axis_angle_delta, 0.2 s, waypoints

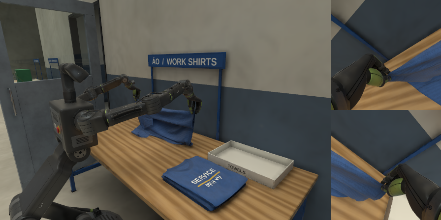R 699 -296 247, 0 0 -100, 100 8 0, 0, tips 15 37 125, 22 51 126, 3 50 126, -13 47 122, -28 49 110. L 647 323 249, 1 -1 -100, -100 -9 -1, 1, tips 15 -35 125, 21 -51 126, 3 -50 125, -13 -48 122, -27 -49 109. Base. Camera -262 -1179 619, 61 75 -26, 77 -64 -3

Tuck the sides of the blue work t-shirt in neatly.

right position: -0.2 -0.1 0.4; thumb: 0.6 3.9 -2.1; index: -0.3 -2.3 -1.2; middle: 0.2 -1.1 -0.6; ring: 0.0 0.0 0.0; little: 0.0 0.0 0.0
left position: -0.2 0.0 0.4; gripper: 0.0; thumb: 0.5 -4.1 -2.1; index: -0.3 2.3 -1.1; middle: 0.1 0.9 -0.5; ring: 0.0 0.1 0.0; little: 0.0 0.0 0.0
